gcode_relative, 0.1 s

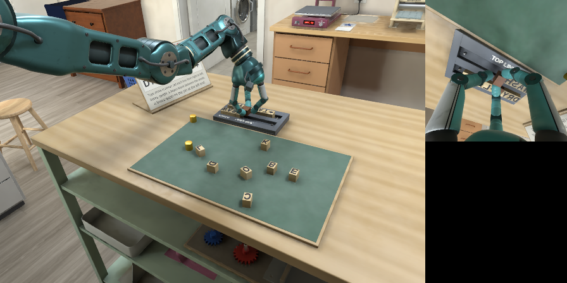R 665 -117 57, 6 -1 -100, 1 100 -1, 22, tips 0 -16 151, 18 10 152, -19 11 152. Base. Camera -90 -481 494, 69 46 -55, 52 -85 -6

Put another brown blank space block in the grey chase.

G91 G1 X0.1 Y1.0 Z-1.0 A0.0 B0.0 C0.0 S7.5
